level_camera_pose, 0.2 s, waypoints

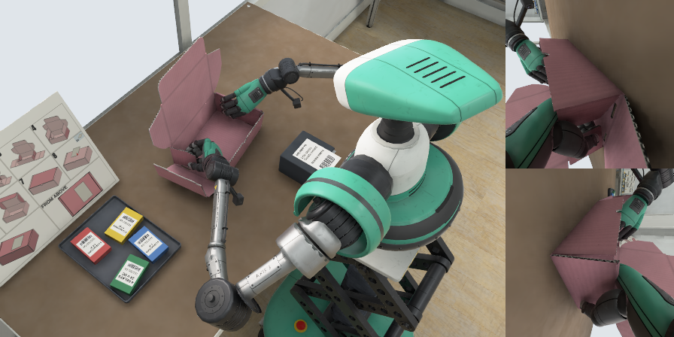R -38 1131 1065, -64 67 38, -52 -1 -86, 6, tips 18 39 123, 21 60 123, 4 61 124, -12 61 122, -27 62 109. L -139 1136 856, -75 60 28, -44 -13 -89, 0, tips 15 -37 124, 20 -50 125, 4 -48 122, -12 -46 120, -28 -49 109. Base. Camera 1164, 2 80 59, 100 -3 0
R491783516436567538448499414006t500500500i500500500m500500500r500500500l500500500 L465784464425560528456487411000t500500500i500500500m500500500r500500500l500500500 B500500500

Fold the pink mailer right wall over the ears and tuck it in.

R490784516433564538449498414000t499512496i500497499m500498499r500497499 L465784464425561528456487411000t502481492i500512495m500504498r500501499l500499500
